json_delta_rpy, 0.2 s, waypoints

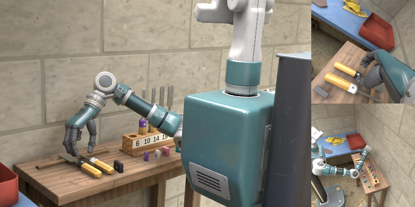R 545 83 61, -16 3 -99, -1 100 3, 36, tips 15 22 124, 24 72 125, 6 72 126, -10 40 66, -21 39 60. Base. Camera -448 724 502, 71 -67 -24, -68 -74 5

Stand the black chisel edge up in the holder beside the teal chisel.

{"arm": {"position": {"x": 2.0, "y": 3.0, "z": -12.2}, "rotation": {"roll": 0.5, "pitch": 0.9, "yaw": -0.5}, "thumb": {"thumb_x": 0.2, "thumb_y": 0.7, "thumb_z": 0.2}, "index": {"index_x": 0.0, "index_y": -0.6, "index_z": 0.7}, "middle": {"middle_x": 0.0, "middle_y": -0.1, "middle_z": 0.0}, "ring": {"ring_x": 0.0, "ring_y": 0.1, "ring_z": 0.0}, "little": {"little_x": 0.2, "little_y": 0.4, "little_z": -0.4}}, "base": {"forward": 0.0, "left": -0.1, "turn_left": 0.0}}
